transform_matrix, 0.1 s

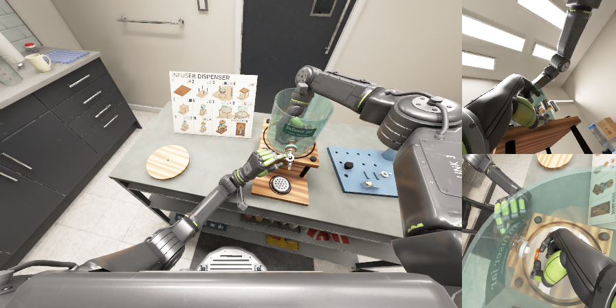R 485 -231 171, -63 -35 -69, 18 80 -57, 10, tips 17 29 106, 18 64 108, 6 44 68, -10 41 60, -22 40 54. L 410 -176 167, 27 -96 9, 11 -6 -99, 27, tips 15 -18 124, 15 -76 125, 6 -44 74, -10 -40 66, -21 -39 60. Base. Head 0 52. Camera 99 -2 599, 62 0 -78, 0 -100 0
right matrix: -0.756 0.176 -0.630 0.485 0.480 0.804 -0.351 -0.231 0.445 -0.568 -0.693 0.171; gripper: 0.010; thumb: 0.017 0.029 0.106; index: 0.018 0.064 0.108; middle: 0.006 0.044 0.068; ring: -0.010 0.041 0.060; little: -0.022 0.040 0.054
left matrix: -0.957 0.111 0.270 0.410 -0.278 -0.065 -0.958 -0.176 -0.089 -0.992 0.093 0.167; gripper: 0.027; thumb: 0.015 -0.018 0.124; index: 0.015 -0.076 0.125; middle: 0.006 -0.044 0.074; ring: -0.010 -0.040 0.066; little: -0.021 -0.039 0.060
base: 0.000 0.000 0.000
head: 0.001 0.899

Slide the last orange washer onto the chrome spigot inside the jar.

right matrix: -0.756 0.176 -0.630 0.485 0.480 0.804 -0.351 -0.231 0.444 -0.568 -0.693 0.171; gripper: 0.008; thumb: 0.017 0.030 0.106; index: 0.019 0.062 0.107; middle: 0.006 0.044 0.067; ring: -0.011 0.042 0.059; little: -0.021 0.040 0.054
left matrix: -0.956 0.117 0.268 0.413 -0.277 -0.068 -0.959 -0.186 -0.094 -0.991 0.097 0.168; gripper: 0.026; thumb: 0.015 -0.017 0.124; middle: 0.006 -0.043 0.075
head: 0.000 0.898
